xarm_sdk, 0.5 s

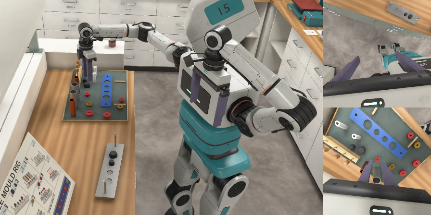R 379 -614 127, 0 0 -100, -10 99 0, 33. L 252 215 455, 0 0 -100, 0 -100 0, 128. Base. Camera 870 970 1169, -41 -69 -60, -88 47 7
right.set_servo_cartesian([379.5, -613.8, 127.3, 179.8, 0.1, -174.0])
right.set_gripper_position(222)
left.set_servo_cartesian([252.0, 215.2, 454.7, 179.9, 0.0, 0.0])
left.set_gripper_position(850)
base.move(0.0, 0.0, 0.0)

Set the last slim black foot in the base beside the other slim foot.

right.set_servo_cartesian([362.6, -726.3, 90.8, 180.0, 0.3, -182.9])
left.set_servo_cartesian([252.1, 215.5, 454.4, 179.9, 0.0, 0.0])
